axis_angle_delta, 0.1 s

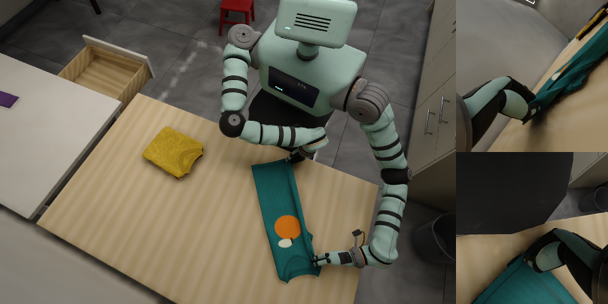R 249 111 26, 49 -51 -71, -49 51 -71, 0, tips 15 37 102, 18 49 105, 7 47 104. L 522 377 25, 42 -44 -80, -55 57 -60, 0, tips 14 -36 102, 17 -49 105, 2 -46 104. Base. Camera 739 179 995, -36 -27 -89, -57 82 -2

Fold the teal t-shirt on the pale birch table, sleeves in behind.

right position: 0.1 -0.1 0.1; rotation: -0.16 0.09 0.98 0.3; thumb: 0.4 3.1 -2.1; index: -0.2 -2.5 -1.4; middle: -0.3 -1.1 -0.6
left position: 0.1 0.0 0.1; thumb: 0.4 -3.3 -2.2; index: -0.1 2.7 -1.5; middle: 0.2 1.1 -0.6
base: 0.0 0.0 0.0
